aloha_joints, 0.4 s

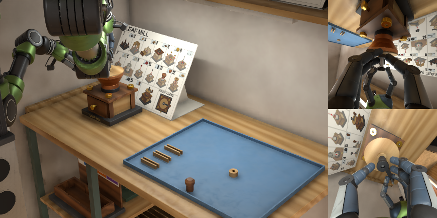R joints -48 46 68 -12 -78 -163, 557 271 241, -3 -2 -100, -87 -49 4, 33, tips 0 -25 146, 12 25 147, -12 24 147. L joints 38 -11 125 37 -62 -152, 496 326 198, 59 -57 -57, 70 71 0, 6, tips 0 14 145, 12 -7 146, -12 -11 146. Torso joints 713. Base. Camera -564 -1135 880, 64 64 -44, 70 -72 -3
[0.659, -0.185, 2.183, 0.653, -1.074, -2.657, 0.04, 0.000, 0.014, 0.145, 0.012, -0.007, 0.146, -0.012, -0.011, 0.146, -0.831, 0.801, 1.195, -0.205, -1.364, -2.843, 0.26, 0.000, -0.025, 0.146, 0.012, 0.025, 0.147, -0.012, 0.024, 0.147, 0.713, 0.000, 0.000, 0.000]

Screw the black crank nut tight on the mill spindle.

[0.659, -0.185, 2.183, 0.652, -1.074, -2.657, 0.00, 0.000, 0.010, 0.144, 0.012, -0.004, 0.145, -0.012, -0.006, 0.144, -0.833, 0.805, 1.186, -0.206, -1.360, -2.841, 0.21, 0.000, -0.020, 0.146, 0.012, 0.020, 0.147, -0.012, 0.020, 0.147, 0.713, 0.000, 0.000, 0.000]
